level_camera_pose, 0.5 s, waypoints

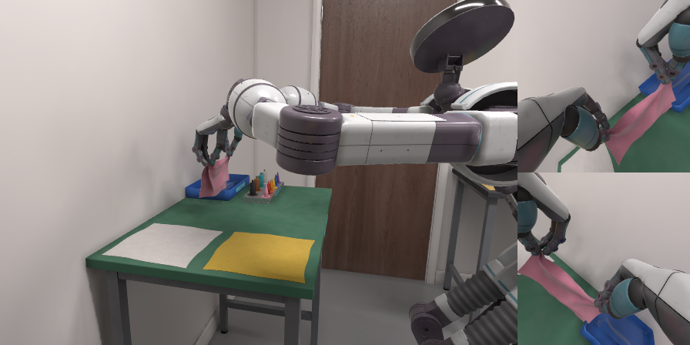R -113 202 1321, -10 99 2, -99 -10 7, 0, tips 20 56 153, 35 59 154, 4 62 155. L -162 204 1126, -10 99 3, 91 10 -41, 0, tips 23 -53 152, 30 -72 153, 6 -67 153. Base. Camera 413, 0 21 98, 100 0 0
R472550580490599502401490507000t500500500i500500500m500500500 L460551531490599503591510459000t500500500i500500500m500500500 B500500500

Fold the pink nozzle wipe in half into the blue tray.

R461549584488599502401488506000t504522491i494486494m502492495 L449550535487599503590513459000t501480491i499512496m500504498
